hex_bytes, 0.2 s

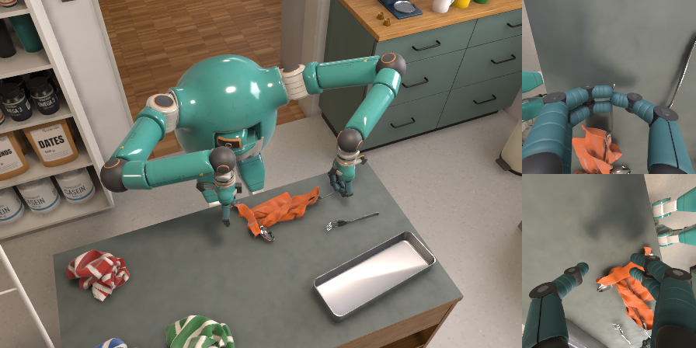R -107 1131 831, 0 100 2, 2 -2 100, 59, tips 0 -38 146, 12 38 146, -12 38 146. L 254 1203 971, -1 100 1, 39 1 -92, 0, tips 0 10 131, 12 -3 129, -12 -3 129. Base. Camera 2101, -1 76 66, 100 1 0

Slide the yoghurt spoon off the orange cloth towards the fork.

80080080080080080086A8008008008008008008008008008417FD7F5800800800FFF800800800800800800800800800800800800
